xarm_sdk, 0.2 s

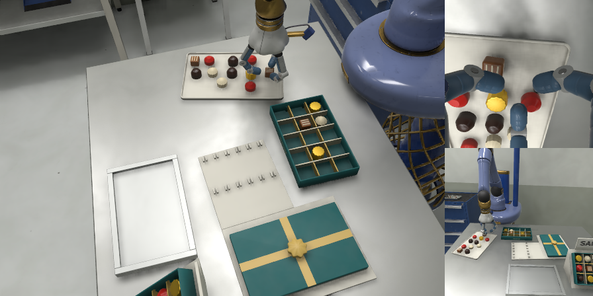R 424 24 942, 0 0 -100, 58 82 0, 31, tips 0 -24 133, 20 11 133, -20 11 133. Camera 581 743 1657, -2 -58 -82, -99 12 -6
arm.set_servo_cartesian([423.8, 24.3, 941.5, -180.0, -0.3, 144.8])
arm.set_gripper_position(185)
arm.move_thumb(0.0, -23.9, 132.7)
arm.move_index(20.5, 11.4, 132.7)
arm.move_middle(-20.0, 11.4, 132.9)

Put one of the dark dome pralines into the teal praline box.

arm.set_servo_cartesian([457.0, -14.5, 942.3, -180.0, 0.1, 145.3])
arm.move_thumb(0.0, -23.5, 132.9)
arm.move_index(20.6, 11.4, 132.7)
arm.move_middle(-19.8, 11.4, 132.9)
